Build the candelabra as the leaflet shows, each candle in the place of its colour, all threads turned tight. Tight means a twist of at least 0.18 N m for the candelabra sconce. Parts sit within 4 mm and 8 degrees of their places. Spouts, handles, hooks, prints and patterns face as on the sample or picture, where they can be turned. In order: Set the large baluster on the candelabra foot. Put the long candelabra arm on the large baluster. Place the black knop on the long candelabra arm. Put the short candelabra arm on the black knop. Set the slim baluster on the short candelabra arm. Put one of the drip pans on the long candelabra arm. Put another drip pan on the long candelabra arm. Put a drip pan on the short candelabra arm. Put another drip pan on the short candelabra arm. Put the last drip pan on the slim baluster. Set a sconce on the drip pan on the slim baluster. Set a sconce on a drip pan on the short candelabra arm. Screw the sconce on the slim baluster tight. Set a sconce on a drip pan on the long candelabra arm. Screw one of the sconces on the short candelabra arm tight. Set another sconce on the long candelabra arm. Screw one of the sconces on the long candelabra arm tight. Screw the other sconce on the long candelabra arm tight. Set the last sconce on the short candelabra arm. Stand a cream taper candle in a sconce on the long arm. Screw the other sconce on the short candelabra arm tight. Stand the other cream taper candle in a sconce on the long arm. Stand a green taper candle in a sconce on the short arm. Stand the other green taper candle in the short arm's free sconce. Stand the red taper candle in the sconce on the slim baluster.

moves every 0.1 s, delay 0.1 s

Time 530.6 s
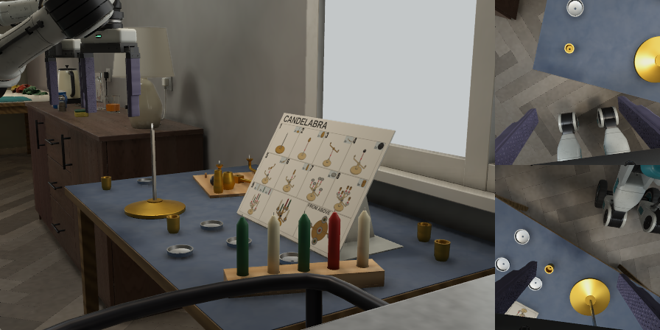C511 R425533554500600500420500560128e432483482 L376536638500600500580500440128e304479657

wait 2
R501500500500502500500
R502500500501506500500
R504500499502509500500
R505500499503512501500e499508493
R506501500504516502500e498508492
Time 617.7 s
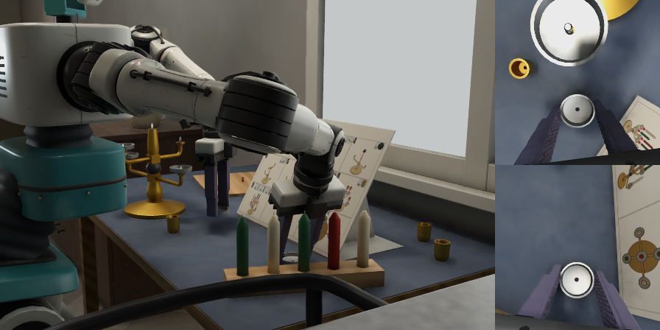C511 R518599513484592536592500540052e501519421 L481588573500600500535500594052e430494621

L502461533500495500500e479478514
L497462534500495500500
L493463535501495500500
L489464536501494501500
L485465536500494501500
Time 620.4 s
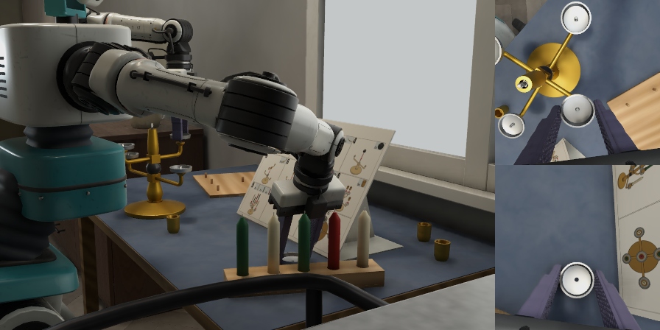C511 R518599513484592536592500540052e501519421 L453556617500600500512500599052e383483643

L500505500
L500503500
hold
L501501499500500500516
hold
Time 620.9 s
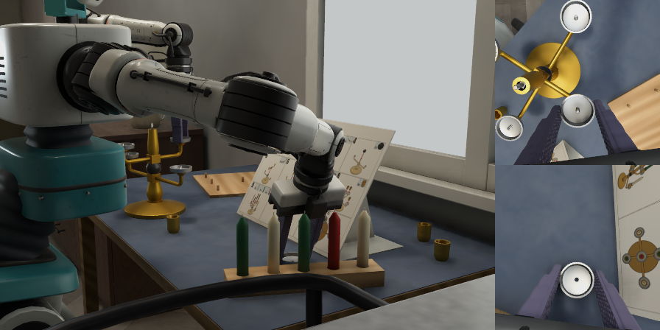C511 R518599513484592536592500540052e501519421 L454558617500600500512500599052e383483643

hold
L500500500
hold
hold
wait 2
R499490501 L500490500
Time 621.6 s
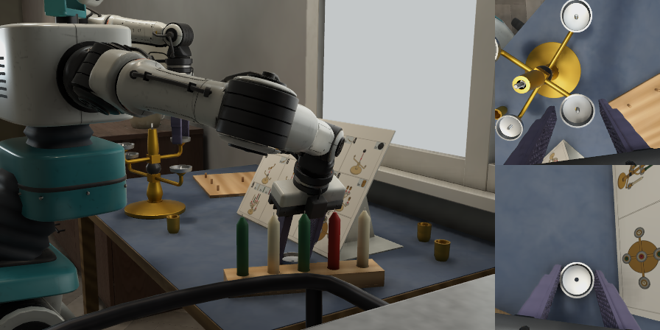C511 R518599513484592536592500540052e501519421 L454558617500600500512500599068e384483643

R497479503 L501480501
R491470510 L504475503
R484464519500499500500e506496505 L509477507
R477464526500498500500e512497513 L517486512
R473465530500498501500 L525497517
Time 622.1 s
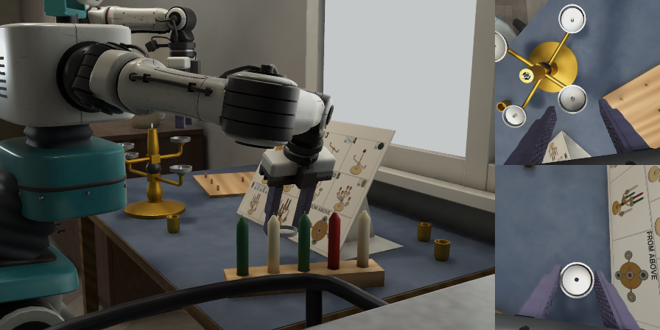C511 R511583520484592536591499541052e504517423 L458547620500600500512500599068e386480641

R471468532500497501500 L532510523e524503496
R470470534500497500500 L536519526e528508496
R470471535501497500500 L536526527e531512495
R470472535501496501500 L535529526
R469473536501496501500 L532528522
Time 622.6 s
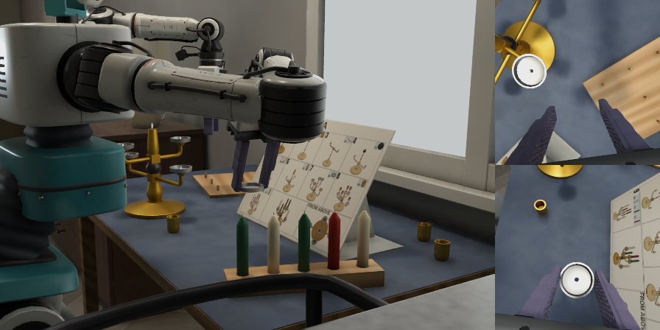C511 R495566539482592535589500546052e515518442 L477557633499600499512501599068e402485638

R468474536500497500500 L526526519
R468475536500497500500 L519520515
R468475537501496501500 L512513510
R468476537501496501500 L506507504
R468477537501496500500
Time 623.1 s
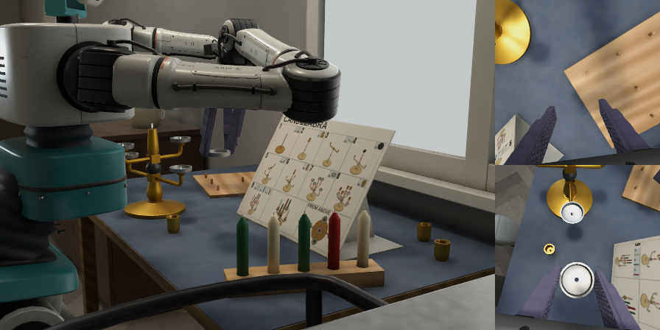C511 R477552559479592534585500552052e522514472 L486566640499600500512501599068e411492636

R467479537500497500500
R467480537500497500500
R467480538501496500500
R466481538501497500500
R466483538501497500500
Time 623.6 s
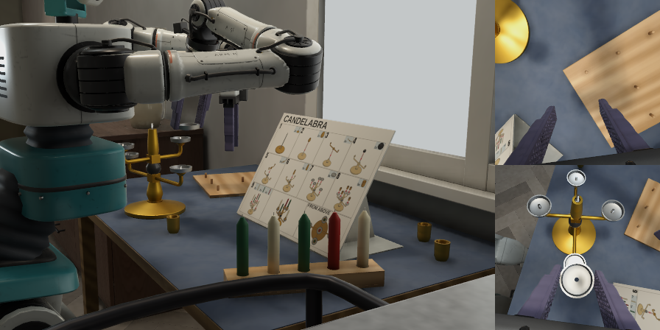C511 R458541580477592532582500558052e516504502 L486566640500600500512500599068e411492636

R466485539501497500500
R466488539501498501500
R467492538501498501500
R473499533
R479506526501499500500
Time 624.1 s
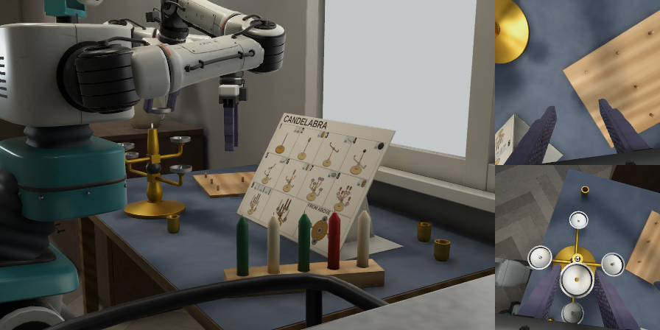C511 R440536601476592530579501561052e501498525 L486566640500600500512500599068e411492636

R488511516 L501500500
R495513507
R499509502501500500500
hold
hold
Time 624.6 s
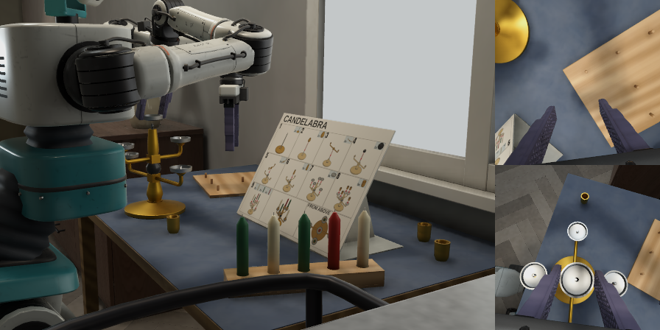C511 R437541605475592531579500562052e498500528 L486566640500600500512500599068e411492636

hold
R500501500
R500503500
R500505500
R500505500
R500504500
R500504500
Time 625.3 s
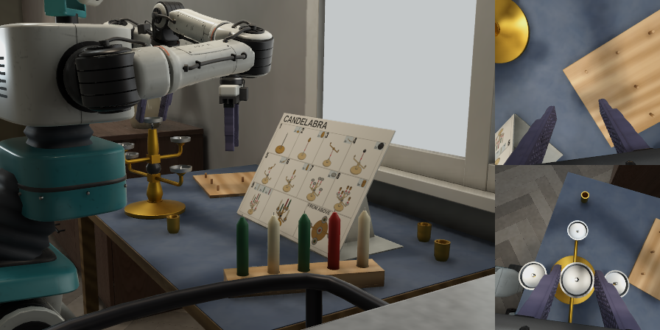C511 R437543605475592531579500562052e499501528 L486566640500600500512500599068e411492636

R500505500
R500505500
R500505499
R500505499
R500504500500500500517
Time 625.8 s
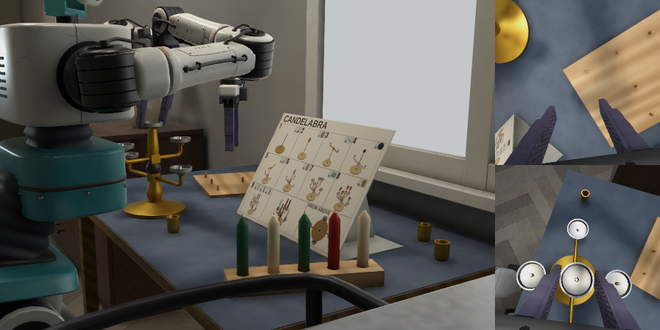C511 R437546605475592531579500562052e499503527 L486566640500600500512500599068e411492636

hold
hold
hold
hold
hold
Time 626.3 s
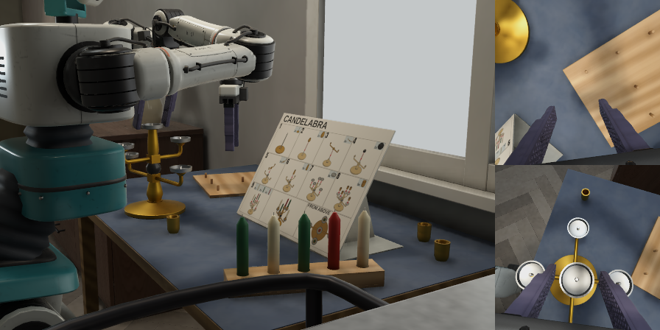C511 R437546605476592531579500562069e499503527 L486566640500600500512500599068e411492636

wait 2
R500492500 L493495500
R502483500 L485489499
R507481498 L475481498
R516483496 L468477498
R530485493 L463474498
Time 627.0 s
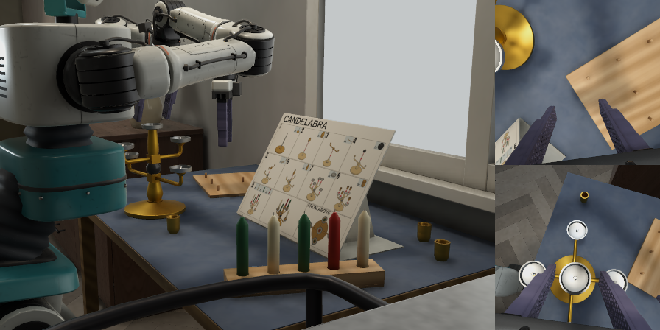C511 R439540604476592531579500562069e500499526 L478560640500600500512500599068e401487640

R540488491 L461472497
R542493490 L460471497
R537497491 L461472497e463489503
R528499493 L465475497
R518499496 L470479498
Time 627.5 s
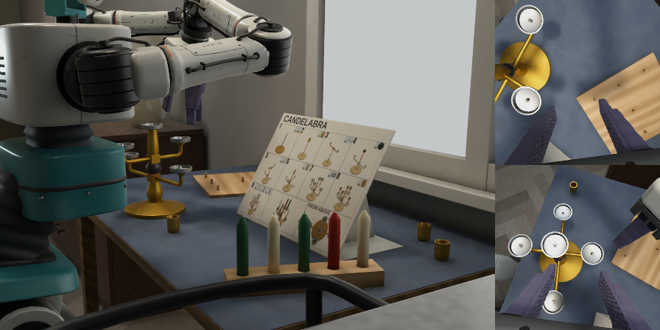C511 R459535600475592532579500562069e509500516 L457545638501600500512499599068e380482643

R509500498 L478484498
L486490499
L493495499
hold
hold
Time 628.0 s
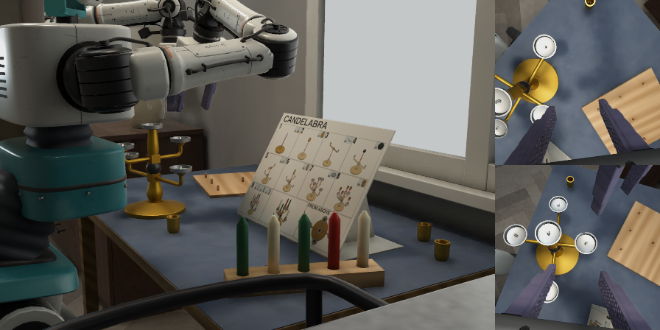C511 R463535599475592531579500562069e509500515 L448539637500600500512500599068e373481643

hold
B499500497
B498500488
L500500500 B496500475
L501500500 B494500461
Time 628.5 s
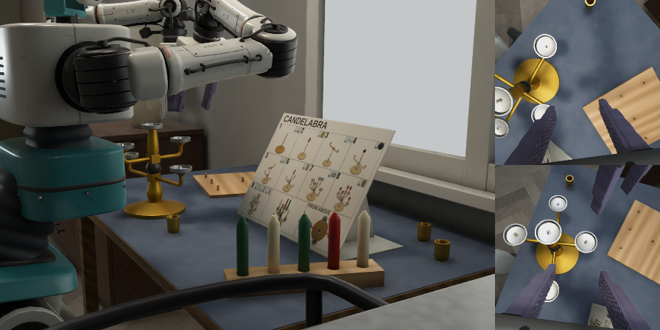C511 R464535597476592532580500560069e508500510 L450539636500600500515500599068e378481643

B492500450
R501500499 L501499499 B490501441
B489501434
B488501429
B488501427
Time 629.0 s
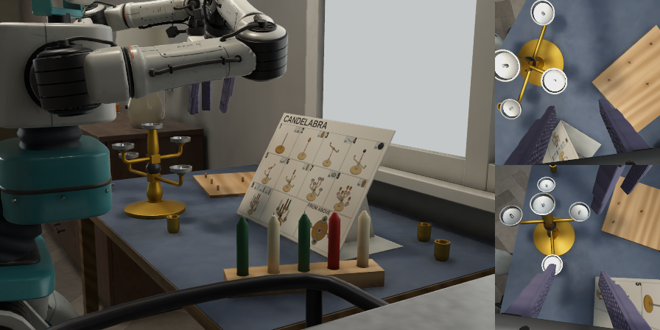C511 R476535578484592536591500541069e500500482 L471539619500600500536500593068e404481642

B488501427
B489501430
B490500436
B491500443
B492500452
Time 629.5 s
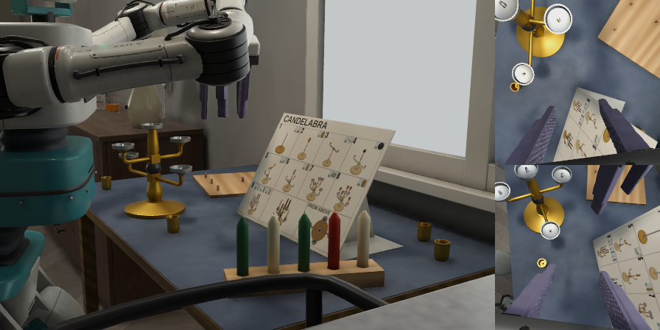C511 R485535552494592540599500515069e482501454 L491539593500600500559500580068e431481633

B494501464
R500500501 B496500476
L500501501 B499500489
R500500501 L499501501
hold
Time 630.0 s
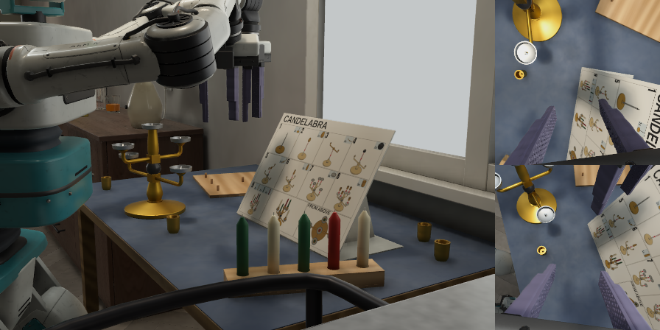C511 R486535542498592540600500505069e476500447 L496539582500600500567500574068e439481629

L500500501
hold
hold
hold
L507495504
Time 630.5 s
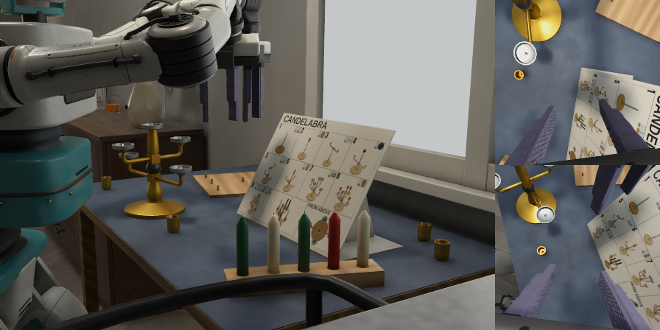C511 R486535543498592540600500505069e476500447 L496539582500600500567500574068e438481630

L516489508
L526483513498500498500
L535480517496500495500
L542480520495499493500
L546483521494499493500
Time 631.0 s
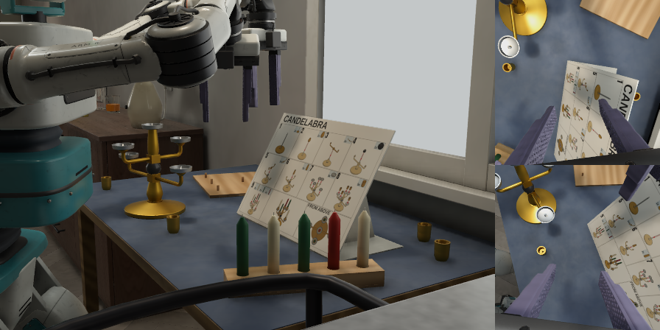C511 R486535543498592540600500505069e476500447 L512530590506600494567500575068e442481626

L547489521493500492500
L548495522493500491476
L548504523493499490500
L547513521492499490500
L543525518492499490500
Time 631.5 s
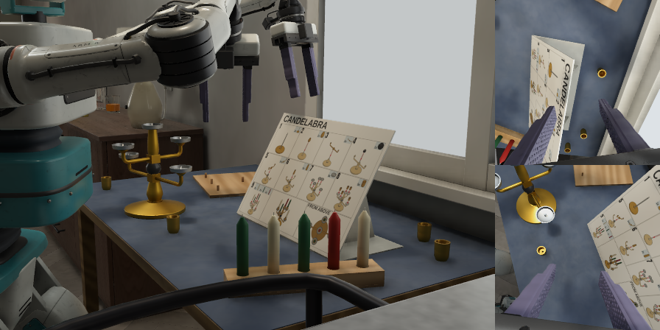C511 R486535542498592540600500505069e476500447 L538529602521596480566501575060e451485620

L538534515492499489500
L531540512492499489500e502524508
L525544510492499490500
L520548507493499490500
L515550505493499491500
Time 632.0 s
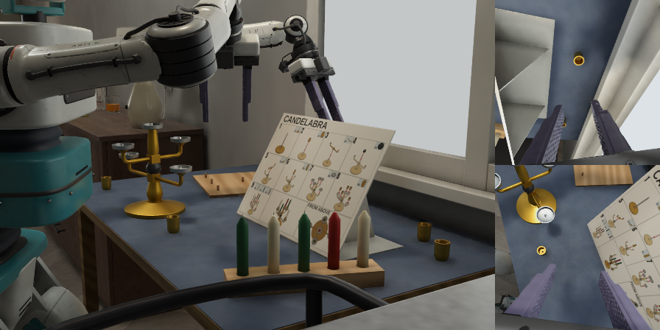C511 R486535542498592540600500505069e476500447 L554552609538586467565500576044e454500623

L511550503493499492500
L508550501494499492500
L505546501495499493500
L503540501496500495500
L502531500
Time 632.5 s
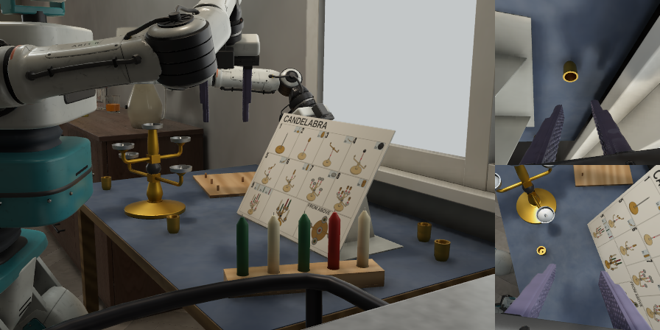C511 R486535543498592540600500505069e476500447 L558578610549577459565500576044e451516626

L501522499
L500511500
hold
hold
L501505495
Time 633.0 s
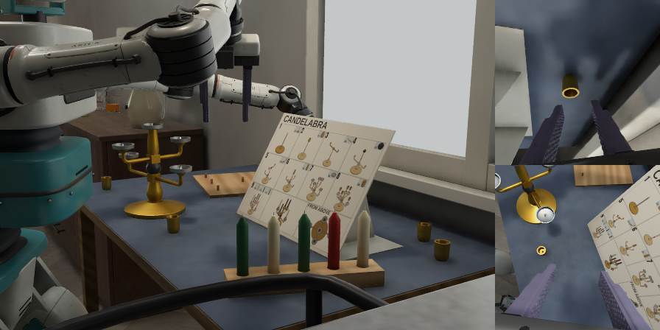C511 R486535542498592540600500505069e476500447 L558584610549576458565500576044e452519625

L501511491
L501516492
L500518496
L500518499
L500516500500499500460
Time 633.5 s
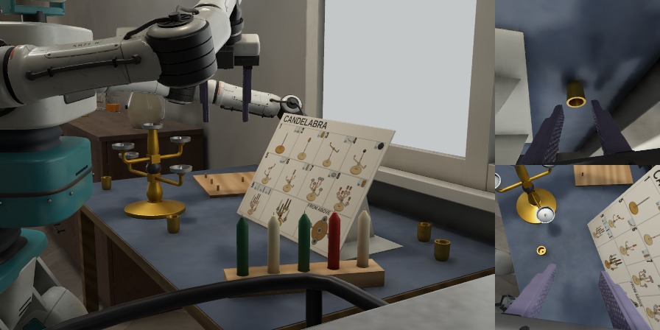C511 R486535542498592540600500505069e476500447 L558592607549577458565500576044e453523623

L500511500500499500460
L500505499500500500460
L500502500
hold
L500500500500500500470
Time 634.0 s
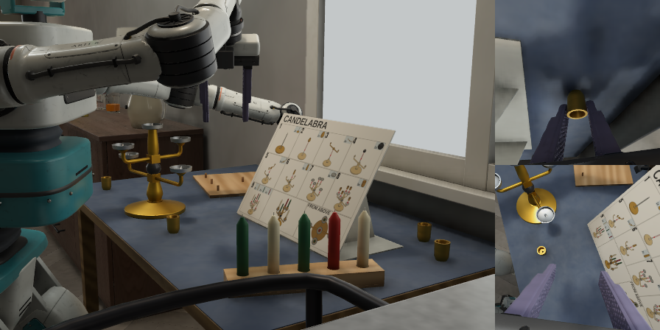C511 R486535542498592540600500505069e476500447 L558595607549576458564500577029e453525622

hold
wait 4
R503499492500501500500 L493496506
R506497481500502500500 L486490513
R510495469500507500500 L479485518
R514495461500512500500 L474483521
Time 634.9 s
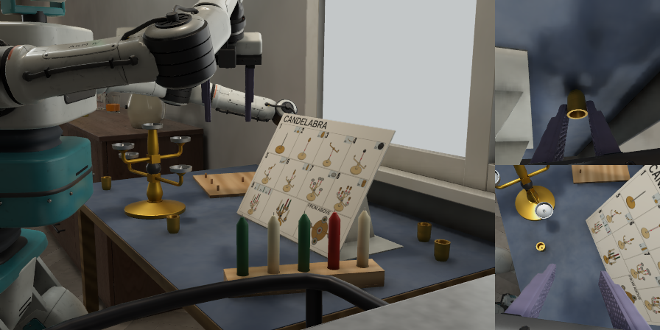C511 R489534535500592540600500500069e475501440 L553592612549577459564500577029e447522629

R517494456500515500500 L469481524500501500500e469485526
R517494455500516500500 L465479524e466484525
R516494456500517500500 L464475521499502500500
R515494458499518500500 L465471517
R515494458499518501500 L467466512500502500500
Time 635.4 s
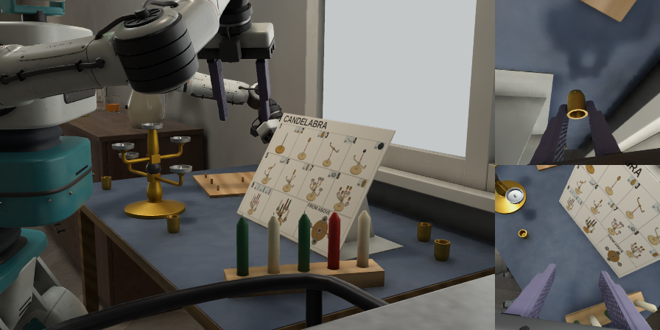C511 R498531510513592538595500469069e470500420 L534579624549576458565500576029e427514642

R516494458500517501500 L469462506500503500500
R516494455500517500500 L472459500
R516494454499517500500 L475458496500502501500
R515495458499514500500 L478456491500502501500
R513496464500510500500 L482457488499502500500
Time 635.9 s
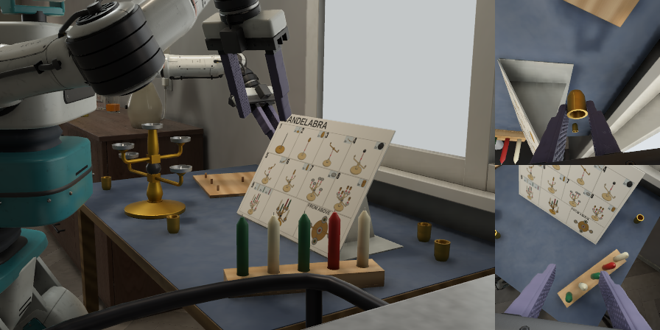C511 R507527486523592532581500441069e461500405 L519556623547577457568499573029e412510647

R510496473500506500500 L486461487499502500500
R506497482 L490467487
R503499491 L494476489
L497484492
L499493496
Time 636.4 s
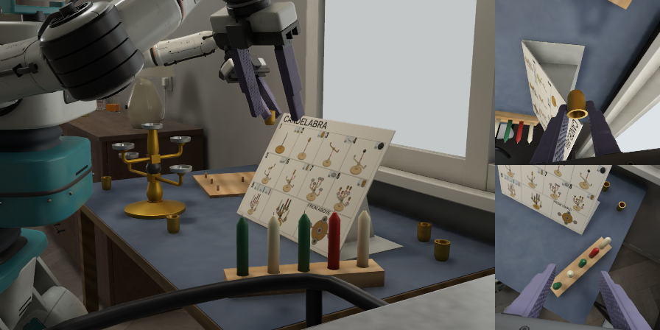C511 R510526478525592531577500437069e458500401 L513541617547576455569500572029e409508647

hold
L500499500
L500499500
B500500501
B500500505
B501500514
B501500525
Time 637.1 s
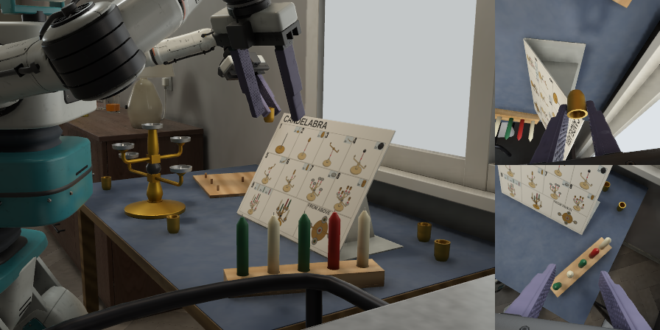C511 R510526479525592531578500438069e460500402 L512540618547576456568500573029e407508648

R500500501 B501500535
R500500501 L499500501 B501500544
R500500501 L499500501 B501500552
R500500501 L499500501 B502500559
B502500565
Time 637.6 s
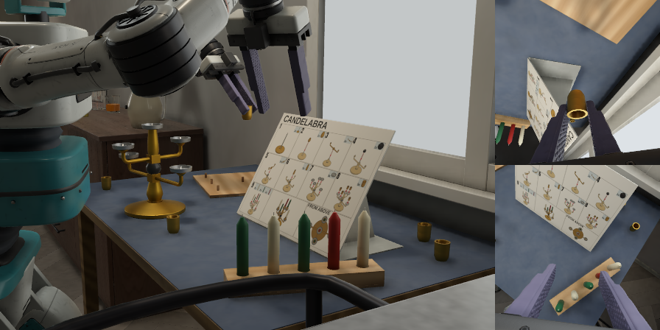C511 R515526500519592535587500451069e479500418 L494540638554576464556500583029e382508649

B502500571
B502500575
R500499501 B502500577
L499500500 B502500578
R500500500 B503500578
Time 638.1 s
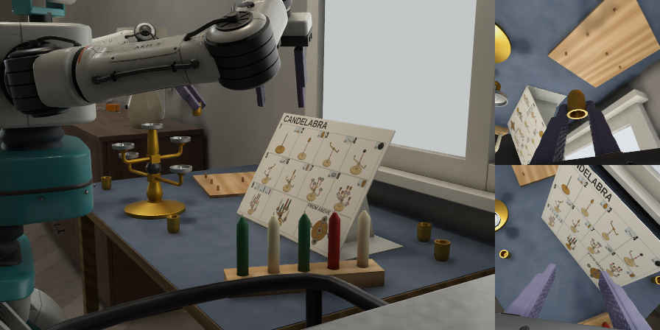C511 R513526537509592539597500478069e503500449 L454540663562576481530500595029e343508643

B503501576
B502501573
B502500569
L500499500 B502500563
B501500556
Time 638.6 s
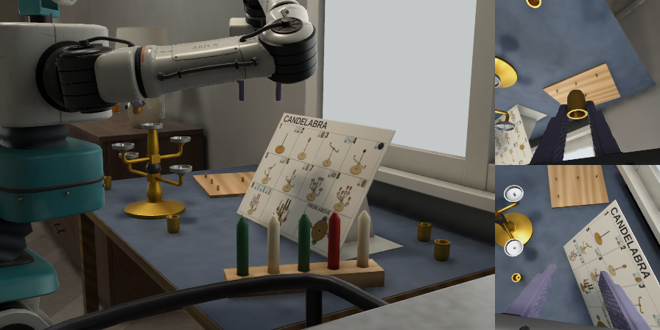C511 R502526573497592540600500506069e517500484 L409540677565576499502500600029e310508626

L501500500 B501500549
B501500540
R501500499 B501500531
L501500500 B501500521
L501499500 B501500511
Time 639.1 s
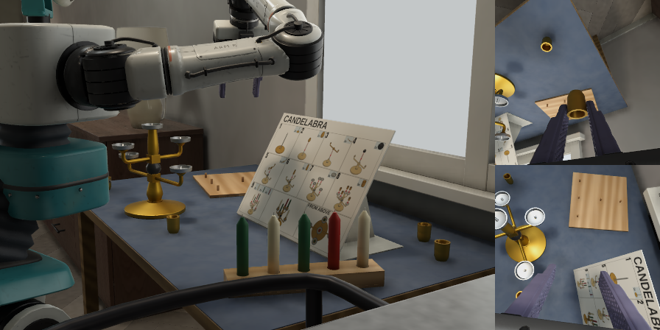C511 R491526590491592539598500522069e520500503 L383540678564576509486500599029e295508615

R501500499 L502499500
hold
hold
hold
hold
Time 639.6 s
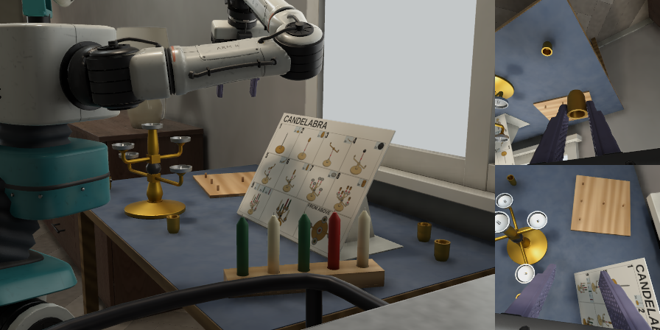C511 R491526591491592539597500523069e520500503 L382540679564576510485500599029e295508615

R509497496 L505497493
R520494491 L512495485
R532490484501501500500 L520492476500503500500
R540488480501502500500 L526490469500505500500
R546489478501502500500 L529489464500507500500
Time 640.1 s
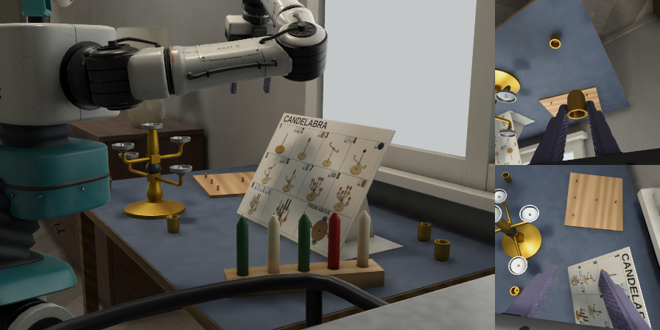C511 R504522585491591540598500521069e521501496 L391537669564576508489500599029e295508615

R548491478501502500500 L531488461500508500500
R549492478502503500500 L531489460499508500500
R550494477502504500500 L531489460499509500500
R550497477502504500500 L531490460500510499500
R549500477502503500475 L532491461500510499500e516492511
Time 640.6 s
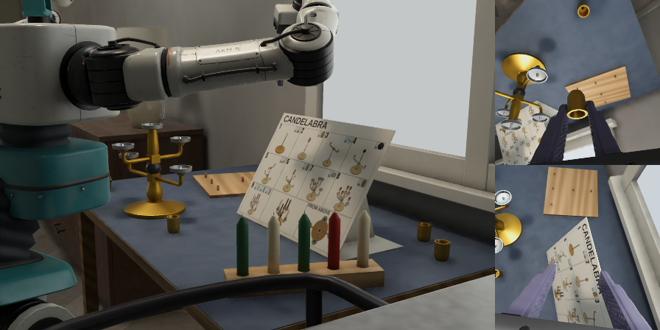C511 R531519573493590544599501516069e522502484 L408531647564577497505500600029e301506619

R549503477502504500500 L532492461499510500500e520490513
R550506477502504499500 L531492460500510500500
R549510478502504499500 L531494459500510500500
R548513479502504500500 L531494460500510499500
R546519479502504500500 L531496461499509499500
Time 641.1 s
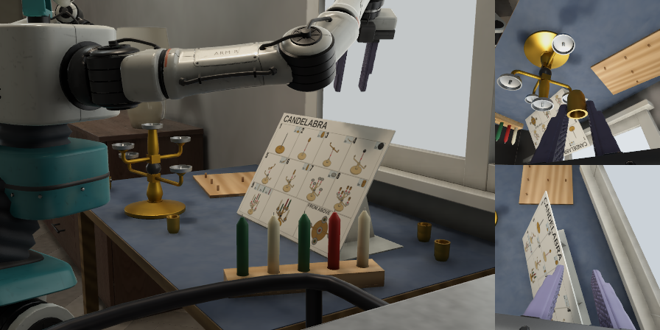C511 R558523560495588548600501509044e522504479 L426527625563577485524500597029e313501627

R544524480502505499500 L531498461499509500500
R542529481502505499500 L531502461500508500500e531489510
R539534483502504499500 L529506463500507499500
R534539485502504499500 L523511470500505499500
R529543487502504500500 L517516478500503500500
